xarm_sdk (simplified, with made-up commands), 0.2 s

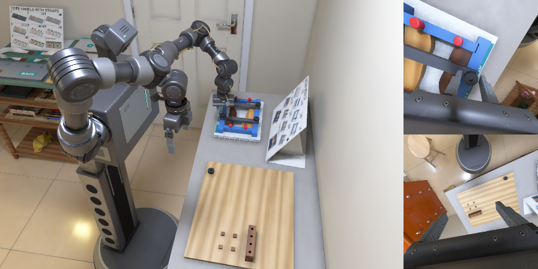R 364 -130 494, 0 0 -100, 0 100 0, 110. L 322 522 82, 0 0 -100, -95 -31 0, 40. Base. Camera 735 -897 1282, -26 69 -67, 94 34 -1
right.set_servo_cartesian([364.2, -130.1, 494.3, 180.0, 0.0, -180.0])
right.set_gripper_position(850)
left.set_servo_cartesian([322.5, 521.6, 82.4, -179.9, 0.2, -71.6])
left.set_gripper_position(308)
base.move(0.0, 0.0, 0.0)

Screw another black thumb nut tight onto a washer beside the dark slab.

right.set_servo_cartesian([364.3, -130.3, 494.3, 180.0, 0.0, -180.0])
left.set_servo_cartesian([322.6, 521.8, 82.2, -179.9, 0.2, -42.6])
